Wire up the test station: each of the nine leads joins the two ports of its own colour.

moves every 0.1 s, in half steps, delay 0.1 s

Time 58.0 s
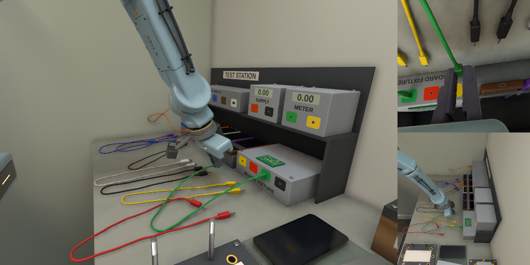C517 R514557377537590522448500585009e456447341

R551420469502506501500
R570428472502506501500
R573432474500506500500
R576432474500506500500
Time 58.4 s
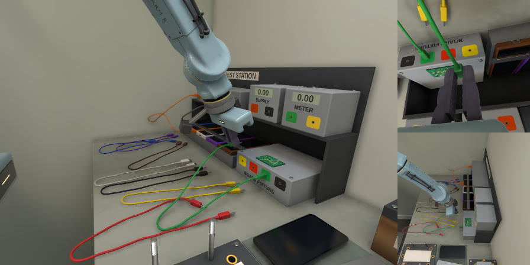C517 R523542371537591521451499587009e453440330

R576434477500504500500
R571444483500504500500
R564454491500504500500
R547476500
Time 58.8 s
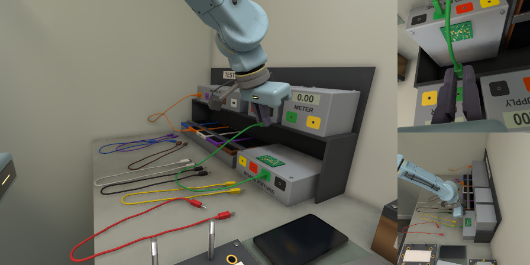C517 R539528366537591520454499589009e456442325

R529492506
R515500507
R509500505
hold
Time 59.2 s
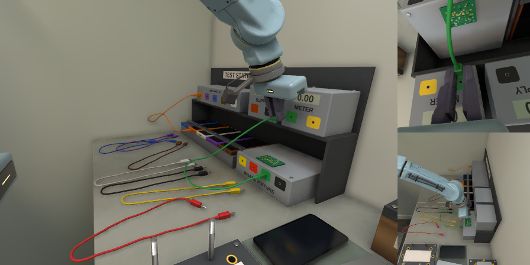C517 R546525367537591519455500589009e460446325

hold
hold
hold
R504498498
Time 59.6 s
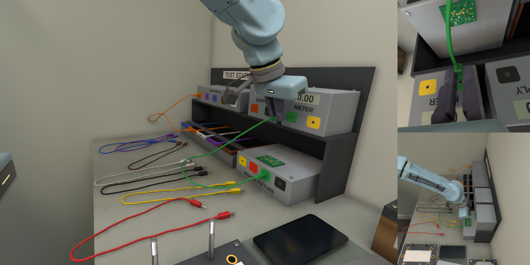C517 R546525367537591519455500589009e460446325

R508496494
R509496492501500498500
R507498495
R507500501
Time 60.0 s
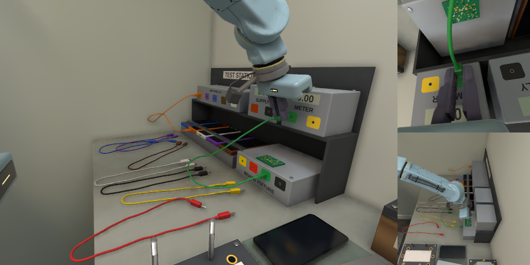C517 R548524366538590520455499589009e460446325

R507500504
R509500505
R509498505
R509500505
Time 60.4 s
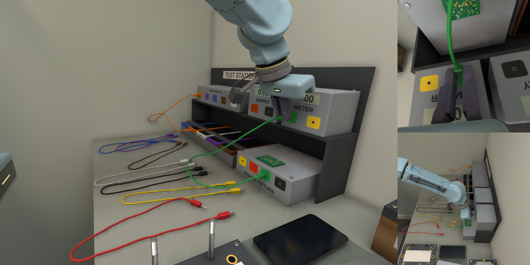C517 R550524366538590520455499589009e461448325

R509500505
R509500505
R509500505
R512500505
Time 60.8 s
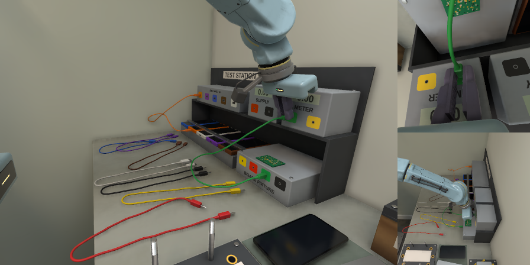C517 R551524367538591520455499589009e462449326

R513500506
R512500505
R515500507
R515500507500500497500
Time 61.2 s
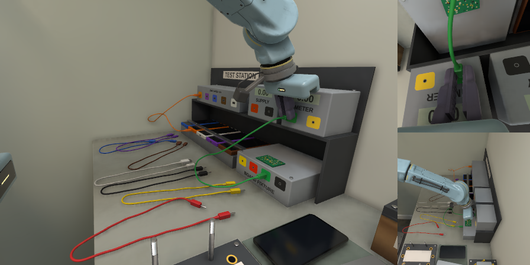C517 R552524368537591519455499589009e463451326

hold
hold
hold
R507502504
R500502500
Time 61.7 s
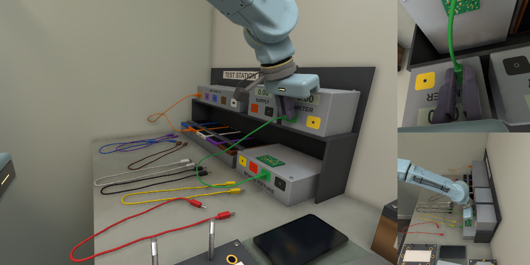C517 R552524368537591519455500589009e463451327

R498502499
hold
R498500499
hold
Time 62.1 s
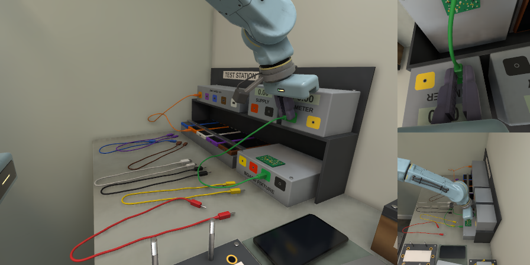C517 R552524368539590519455500589009e463450326

hold
hold
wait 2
R498500499500500500510
R498500499500500500508
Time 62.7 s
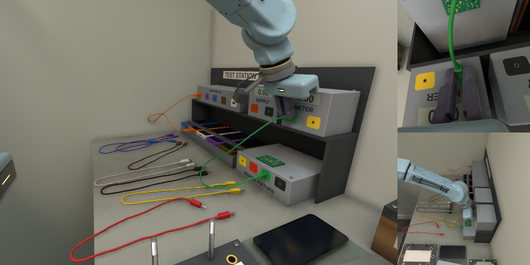C517 R552524368538590520455500589009e463450326

hold
R498500499
hold
R497498503
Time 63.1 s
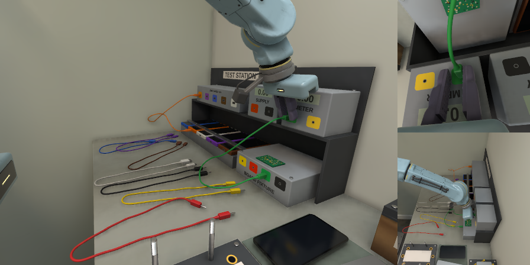C517 R552524368538590520455500589017e463450326

R492488501
R483470496
R461470484500504500500
R432492470499512502500
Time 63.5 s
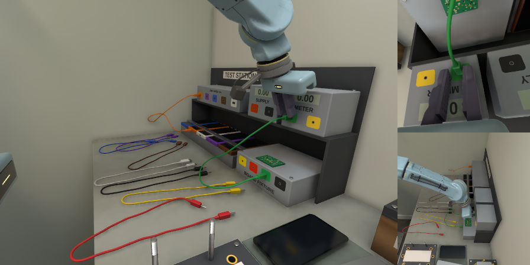C517 R550522368538590519455500589017e461447326

R413522467499516502500
R411550476500518500500
R419570488500518500500
R423584499499516502500
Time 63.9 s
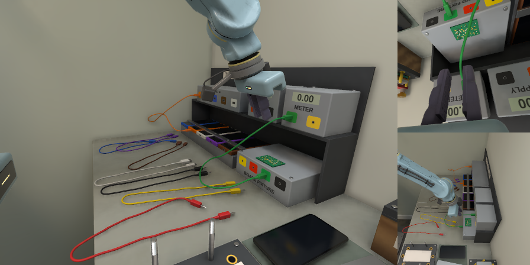C517 R536523362540590516463500593017e450435326

R428588503499516502500
R429592504499518502500
R447586508500516500500
R478582518500512500500
